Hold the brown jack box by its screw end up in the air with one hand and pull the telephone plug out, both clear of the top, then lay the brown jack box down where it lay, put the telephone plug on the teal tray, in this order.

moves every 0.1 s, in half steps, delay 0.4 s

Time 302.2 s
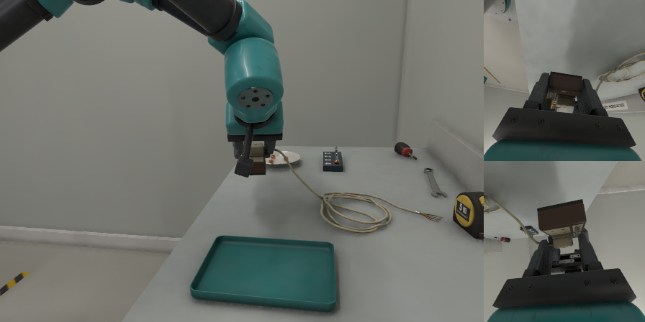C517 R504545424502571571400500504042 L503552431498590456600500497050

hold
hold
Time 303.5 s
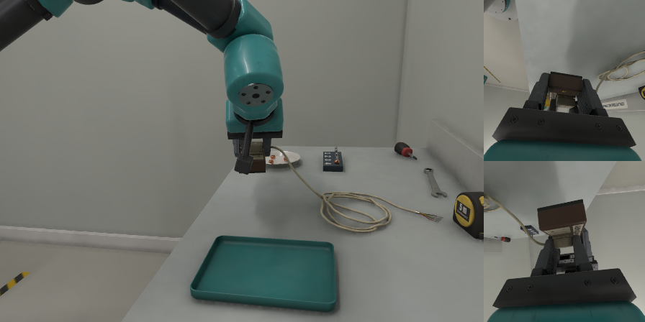C517 R504544424503571570400500504029 L503551431499589455600500496050

R499490498
R500494500
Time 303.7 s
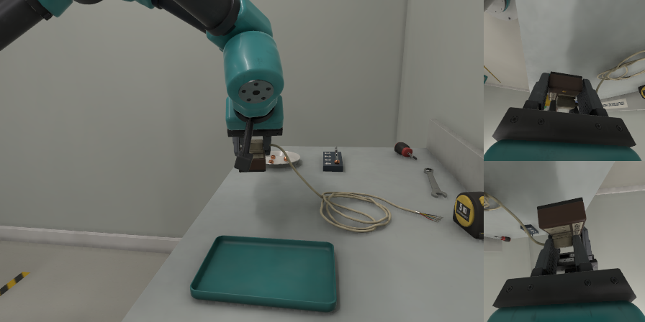C517 R504543424503571570400500504029 L503551431499589455600500496050

hold
hold
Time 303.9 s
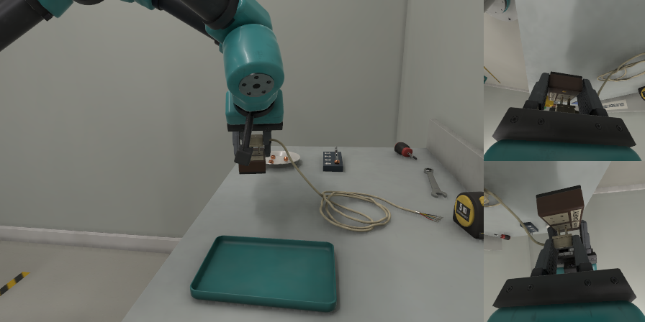C517 R504540424503571571400500504029 L503552431498590456600500497050

hold
R499498478500496500500 L500514500
